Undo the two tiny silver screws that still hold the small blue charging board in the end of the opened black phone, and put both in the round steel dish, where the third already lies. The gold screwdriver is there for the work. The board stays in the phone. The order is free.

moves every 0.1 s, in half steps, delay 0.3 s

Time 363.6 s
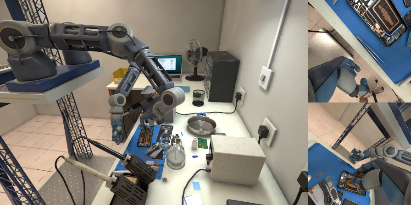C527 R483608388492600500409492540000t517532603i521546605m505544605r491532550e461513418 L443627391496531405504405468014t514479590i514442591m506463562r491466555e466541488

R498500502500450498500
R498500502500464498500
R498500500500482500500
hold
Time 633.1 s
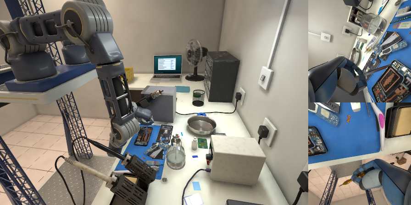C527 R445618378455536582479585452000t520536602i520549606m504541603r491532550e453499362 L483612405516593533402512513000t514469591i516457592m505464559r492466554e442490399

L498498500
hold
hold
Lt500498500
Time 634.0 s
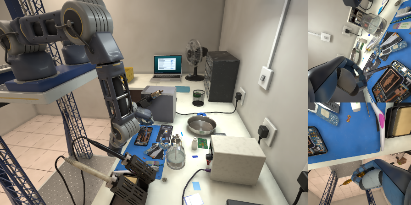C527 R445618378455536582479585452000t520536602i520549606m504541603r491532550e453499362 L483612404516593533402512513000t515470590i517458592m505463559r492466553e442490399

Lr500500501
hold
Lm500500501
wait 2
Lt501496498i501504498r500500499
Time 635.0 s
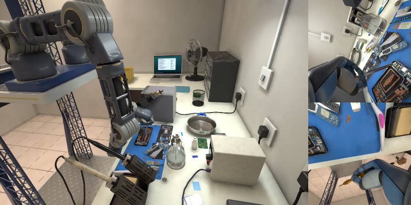C527 R445618378455536582479585452000t520536602i520549606m504541603r491532550e453499362 L483612404516593533402512513000t515469590i517458592m505463560r492466553e442490399

hold
hold
Lt500497499i499503499r500499499
Lm500500501r500499500
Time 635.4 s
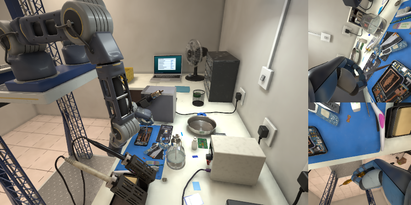C527 R445618378455536582479585452000t520536602i520549606m504541603r491532550e453499362 L483612404516593533402512513000t515469590i517458591m505463556r492466550e442490399

Li500503499
Lt501497499r500500501
hold
Lm500500501
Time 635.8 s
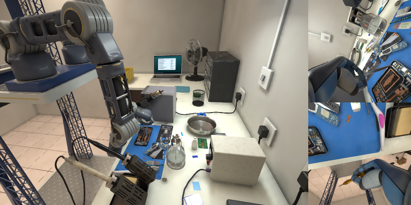C527 R445618378455536582479585452000t520536602i520549606m504541603r491532550e453499362 L483612404516593533402512513000t515469590i516458592m505463556r492465550e442490399

Lt500498499i500502498r500501501
Lm500500502
Lr500501501
Li500502499r500500501
Lm500500501
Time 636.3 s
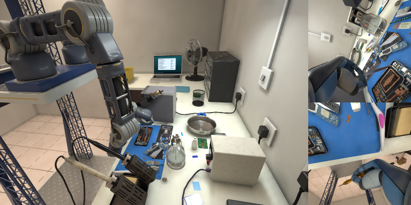C527 R445618378455536582479585452000t520536602i520549606m504541603r491532550e453499362 L483612404516593533402512513000t515469590i516458592m506463557r492465551e442490399

Lr500500501
Lm500500501r500500501
Lt500499500
Lm500500501r500500501
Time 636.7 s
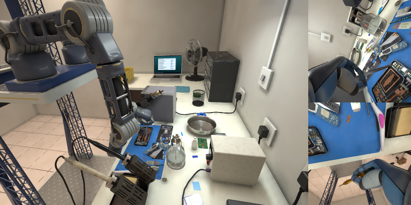C527 R445618378455536582479585452000t520536602i520549606m504541603r491532550e453499362 L483612404516593533402512513000t515469590i516457592m506463558r492466552e442490399

L498500500
hold
hold
L500498500
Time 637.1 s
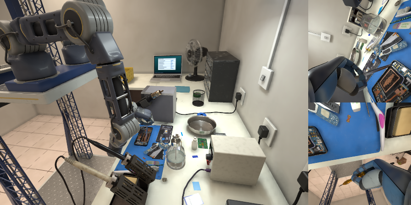C527 R445618378455536582479585452000t520536602i520549606m504541603r491532550e453499362 L483612404516593533402512513000t514469591i516457592m506463559r492466553e442490399

Lm500500501
hold
L498498500
hold
hold
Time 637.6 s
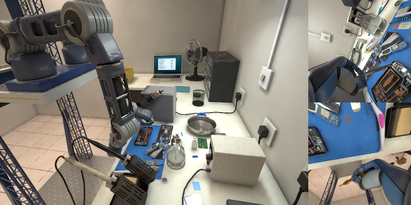C527 R445618378455536582479585452000t520536602i520549606m504541603r491532550e453499362 L483612404516593533402512513000t514470591i516457592m506464560r492466553e442490399

hold
Lt501498499
hold
L498500502
hold
Lm500500499
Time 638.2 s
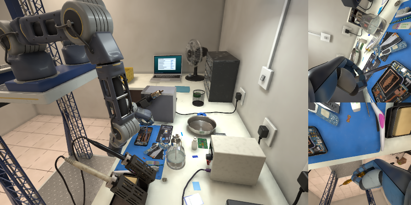C527 R445618378455536582479585452000t520536602i520549606m504541603r491532550e453499362 L483612404516593533402512513000t515469591i516457592m506464560r492466553e442490399

hold
hold
L498500500
L498500498
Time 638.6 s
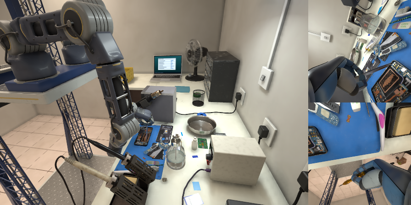C527 R445618378455536582479585452000t520536602i520549606m504541603r491532550e453499362 L483612404516593533402512513000t515469591i516457592m506464560r492466553e442490399

L496500499
L496500499
hold
hold
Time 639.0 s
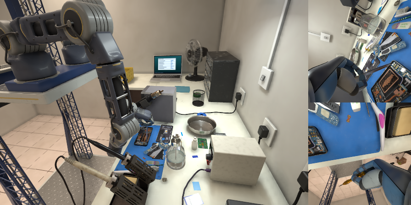C527 R445618378455536582479585452000t520536602i520549606m504541603r491532550e453499362 L482613404516593533402512513000t515469591i516457592m506464559r492466553e442491399

hold
hold
hold
hold
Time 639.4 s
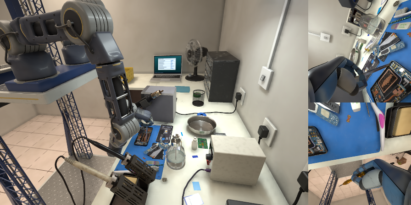C527 R445618378455536582479585452000t520536602i520549606m504541603r491532550e453499362 L482613404516593533402512513000t515469591i516457592m506464559r492466553e442491399

L498498502
L498496502
hold
hold
L498498502
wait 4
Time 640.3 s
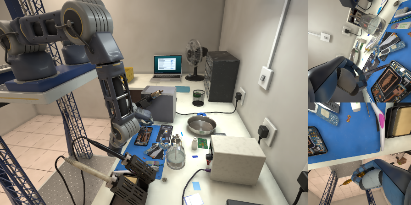C527 R445618378455536582479585452000t520536602i520549606m504541603r491532550e453499362 L482613404516593533402512513000t515469591i516457592m506464559r492466553e442491399

L496496501
L496496499
hold
L498500498
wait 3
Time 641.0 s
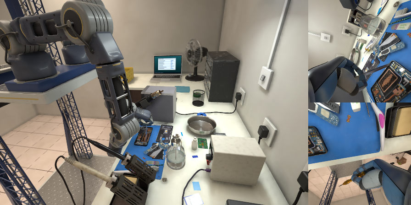C527 R445618378455536582479585452000t520536602i520549606m504541603r491532550e453499362 L482612404516593533402512513000t515469591i516457592m506464559r492466553e441490398

L498498500
hold
hold
hold
hold
L498500500
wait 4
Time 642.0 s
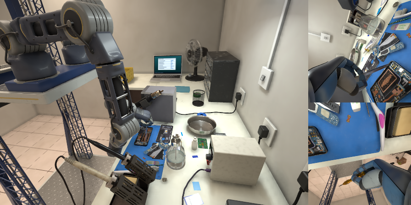C527 R445618378455536582479585452000t520536602i520549606m504541603r491532550e453499362 L482613403516593533402512513000t515469591i516457592m506464559r492466553e441491398

hold
L498500500
hold
hold
hold
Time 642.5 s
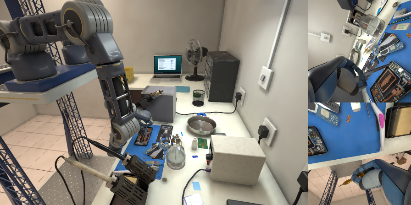C527 R445618378455536582479585452000t520536602i520549606m504541603r491532550e453499362 L482613403516593533402512513000t515469591i516457592m506464559r492466553e441491398

hold
hold
L498498502
hold
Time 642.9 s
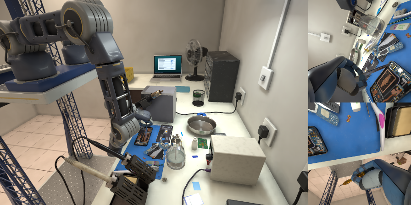C527 R445618378455536582479585452000t520536602i520549606m504541603r491532550e453499362 L482613403516593533402512513000t515469591i516457592m506464559r492466553e441491398

hold
hold
hold
hold
Lt500497499r500500499
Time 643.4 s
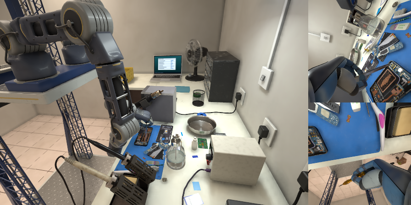C527 R445618378455536582479585452000t520536602i520549606m504541603r491532550e453499362 L482613403516593533402512513000t515469591i516457592m506464559r492466553e441491398

hold
hold
hold
hold
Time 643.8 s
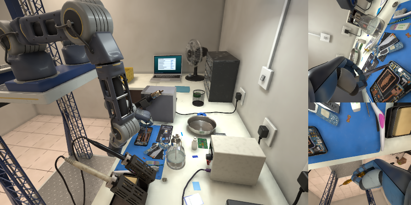C527 R445618378455536582479585452000t520536602i520549606m504541603r491532550e453499362 L482613403516593533402512513000t515469591i516457592m506464559r492466553e441491398

hold
L498496502
hold
L500496500
L500494500
hold
L498494502
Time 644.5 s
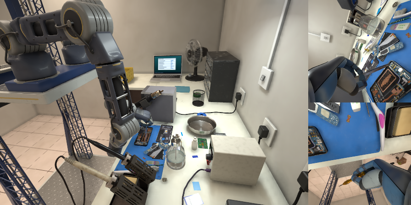C527 R445618378455536582479585452000t520536602i520549606m504541603r491532550e453499362 L482613403516593533402512513000t515469591i516457592m506464559r492466552e441491398

L498494502
hold
hold
hold
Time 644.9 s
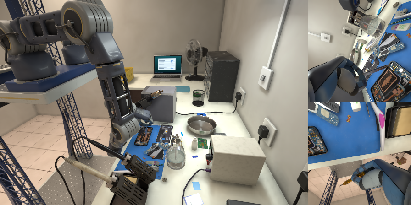C527 R445618378455536582479585452000t520536602i520549606m504541603r491532550e453499362 L482612403516593533402512513000t514469591i516457592m506464559r492466552e441490398

Li501503498m500500499r500500499
L498496500t501497498
Lm500500498
L498494500t500497498
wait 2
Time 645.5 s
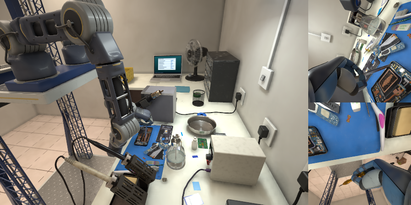C527 R445618378455536582479585452000t520536602i520549606m504541603r491532550e453499362 L482611403516593533402512513000t515469590i516457592m506464559r492466552e441489398

L498498502
hold
hold
hold
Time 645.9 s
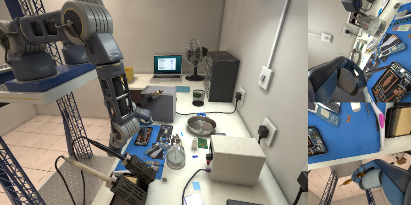C527 R445618378455536582479585452000t520536602i520549606m504541603r491532550e453499362 L482611403516593533402512513000t514469590i517457592m506464557r492466551e441489398

L498486500
L500472500
L504456501
L512446500
L526438500500498500500
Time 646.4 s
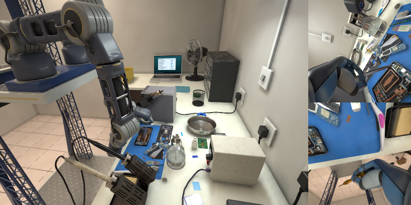C527 R445618378455536582479585452000t520536602i520549606m504541603r491532550e453499362 L482608403516593533402512513000t514469590i517457592m506464557r492466551e441486399

L542434500502498500500
L563440499504498499500
L576450497
L585462498504500497500
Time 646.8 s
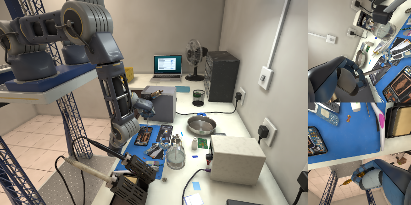C527 R445618378455536582479585452000t520536602i520549606m504541603r491532550e453499362 L488596403516593533402512513000t514469590i517457592m506464557r492466551e440475402

L589472501504498497500
L590480507504498497500
L591484515504498497500
L590488523504500497500
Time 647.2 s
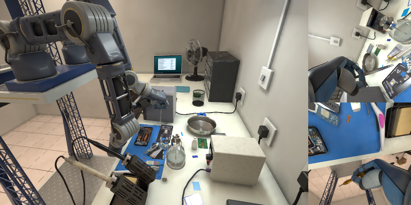C527 R445618378455536582479585452000t520536602i520549606m504541603r491532550e453499362 L506588403516592536402513512000t514469590i517457592m506464557r492466551e444472407

L589490530504500497500
L586496536504498497500
L585498540504498497500
L583504543
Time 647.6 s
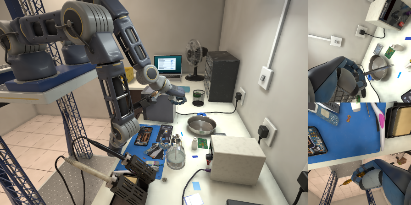C527 R445618378455536582479585452000t520536602i520549606m504541603r491532550e453499362 L526585407517590539402513511000t514469590i517457592m506464557r492466551e451477412

L581510545504500497500
L577522543504498497500
L570536540504498497500
L555548532
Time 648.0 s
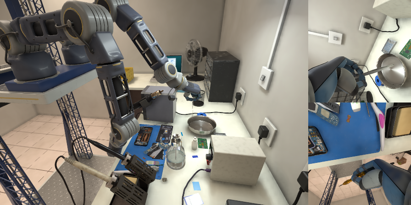C527 R445618378455536582479585452000t520536602i520549606m504541603r491532550e453499362 L542586415517589541402514511000t514469590i517457592m506464557r492466551e458483418

L538552523
L522550513
L511544508
L505534503t501497499
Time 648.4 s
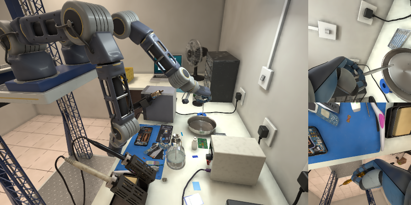C527 R445618378455536582479585452000t520536602i520549606m504541603r491532550e453499362 L556595423517588544402515510000t514469590i517457592m506464557r492466551e466499427

L500524502
L498512500
hold
hold
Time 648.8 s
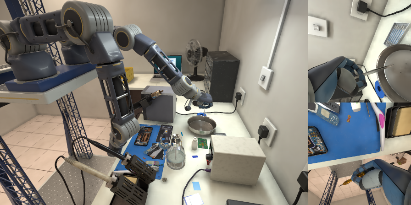C527 R445618378455536582479585452000t520536602i520549606m504541603r491532550e453499362 L559605425518588544402515510000t515469590i517457592m506464557r492466551e467512431

L498498500502500500500
hold
hold
hold
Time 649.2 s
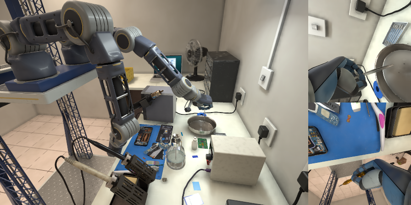C527 R445618378455536582479585452000t520536602i520549606m504541603r491532550e453499362 L559605425518588544402515510000t515469590i517457592m506464557r492466551e467513431

L498502500
L498506500
L498510502
L498508502
L498506502
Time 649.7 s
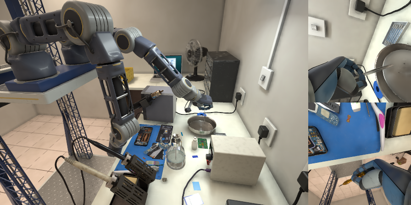C527 R445618378455536582479585452000t520536602i520549606m504541603r491532550e453499362 L559606424518588544402515510000t515469590i517457592m506464557r492466551e467515431

L498502500
hold
hold
hold
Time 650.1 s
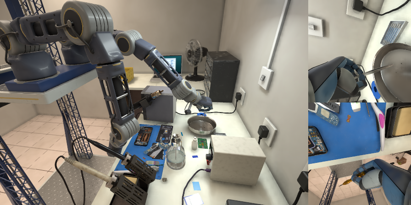C527 R445618378455536582479585452000t520536602i520549606m504541603r491532550e453499362 L559608425518588544402515510000t515469590i517457592m506464557r492466551e467517431

L498500502
L498502502
hold
hold
hold
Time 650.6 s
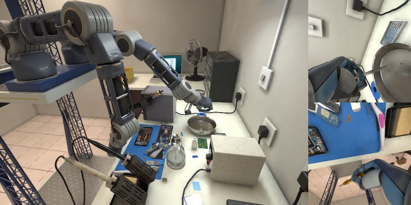C527 R445618378455536582479585452000t520536602i520549606m504541603r491532550e453499362 L559609425518588544402515510000t515469590i517457592m506464557r492466551e467518431

hold
Lt501498499m500500501
hold
Lr500500501
Lt500498500i500502499m500500501
hold
Lm500500501r500500501
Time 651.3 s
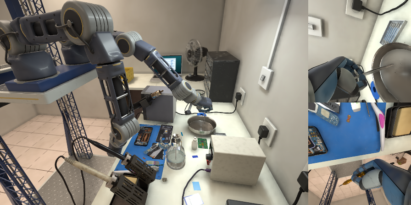C527 R445618378455536582479585452000t520536602i520549606m504541603r491532550e453499362 L559609425518588544402515510000t515469590i517457592m506464558r492466551e467518431

hold
Lm500500501
hold
hold
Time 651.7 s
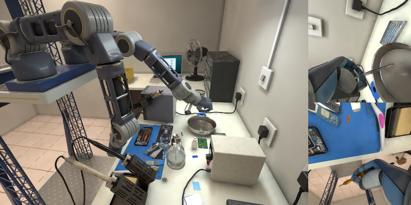C527 R445618378455536582479585452000t520536602i520549606m504541603r491532550e453499362 L559609425518588544402515510000t515469591i516457592m506464559r492466553e467518431

hold
hold
Lr500500501
Lt500499499
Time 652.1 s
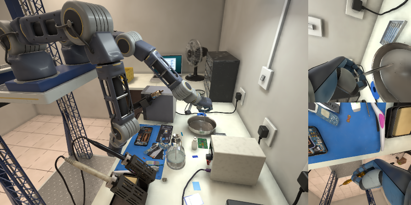C527 R445618378455536582479585452000t520536602i520549606m504541603r491532550e453499362 L559609425518588544402515510000t515469591i516457592m506464560r492466553e467518431

hold
L496494501
L496492501m499500501
L498490500
L498490500
L498488500
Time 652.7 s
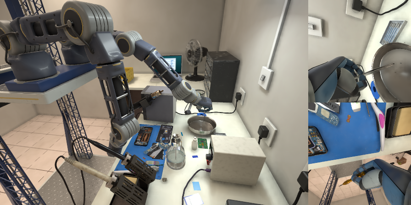C527 R445618378455536582479585452000t520536602i520549606m504541603r491532550e453499362 L559608425518588544402515510000t515470591i516457592m506464560r492466554e467518431

hold
hold
L498498502
hold
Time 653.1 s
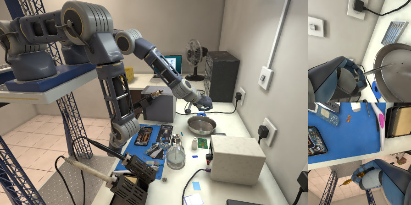C527 R445618378455536582479585452000t520536602i520549606m504541603r491532550e453499362 L559607424518588544402515510000t514470591i516457592m505464560r492466554e467515431

L496494503t500497499i500503498
L496478503t501496499m500500499r500500499
L496458503498500500500m500500498r500500498
L493436507494500501500
L490418514490502501500r500500498
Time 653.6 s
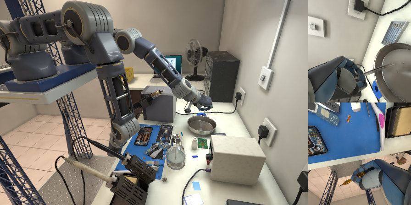C527 R445618378455536582479585452000t520536602i520549606m504541603r491532550e453499362 L559605425518588544402515510000t514469590i516457592m505464560r492466554e467513431

L488404526484502504500m500500499e495384511
L483400539477502507500e491378523
L479402553467504509500e490378546
L475412566459504510500e499386591
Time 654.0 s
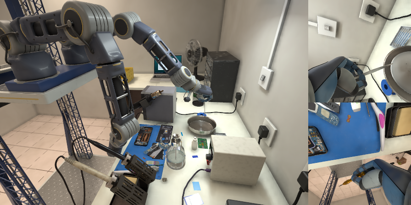C527 R445618378455536582479585452000t520536602i520549606m504541603r491532550e453499362 L558589428517591538402514510000t515469591i516457592m505464558r492466551e467493431

L472432573457504512500e509406646
L472448575457504512500
L476462574457504512500
L479476576455504511500
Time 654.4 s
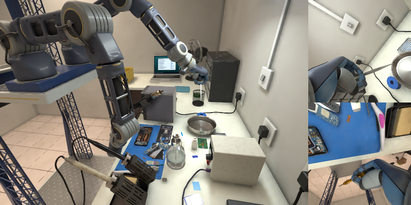C527 R445618378455535582479585452000t520536602i520549606m504541603r491532550e453499362 L554572438512598515401511510000t515469591i516457592m505464558r492466551e466473442

L479492582455506511500
L481504590453506511500
L481524592453504511500
L481546592453504509500
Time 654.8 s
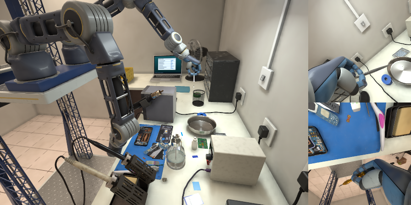C527 R445618378455536582479585452000t520536602i520549606m504541603r491532550e453499362 L547566454502598479401504511000t515469591i516457592m505464558r492466551e465466489

L481568580459504508500
L483586563469502507500
R498498498 L487598538479502505500
L491604522488502502500e505606507
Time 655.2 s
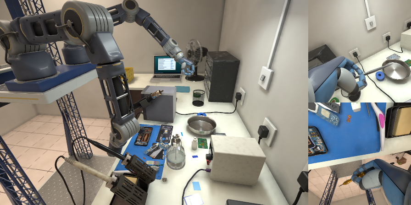C527 R445618378455536582479585452000t520536602i520549606m504541603r491532550e453499362 L544573470495587451401501513000t515469591i516457592m505464558r492466551e461479512

L493606509e507602493
L494608503e506598483
L494604499500498500500
L495600497
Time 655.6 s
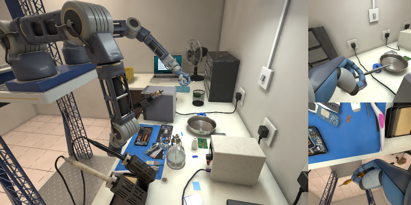C527 R445618378455536582480585452000t520536602i520549606m504541603r491532550e453499362 L541594477491579440401500515000t515469591i516457592m505464558r492466551e460502521

R500498500 L498586498
L496574499
L496556499
L498540498
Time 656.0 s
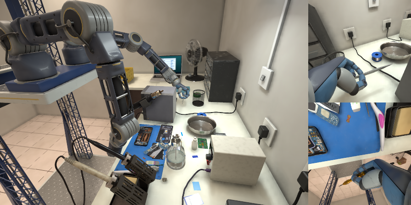C527 R445617378455536582480585452000t520536602i520549606m504541603r491532550e453498362 L541617477491579440401500514000t515469591i516457592m505464558r492466551e461523516

L498524498
hold
hold
hold
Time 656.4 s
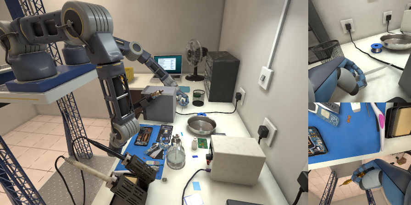C527 R445618378455536582479585452000t520536602i520549606m504541603r491532550e453499362 L540629477491579440401500514000t515469591i516457592m505464558r492466551e460537509

R498498500
L498498500
L498504498504500497500
L495510497506498497500
L495510493
L495506491502500500500
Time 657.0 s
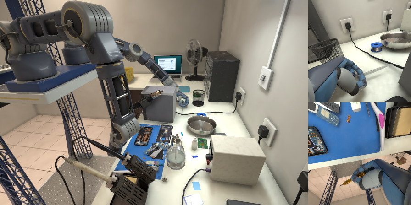C527 R445618378455536582479585452000t520536602i520549606m504541603r491532550e453499362 L540630477492580440401500514000t515469591i516457592m505464558r492466551e460538508

L494504487
L494500485
L494500485
L494500487
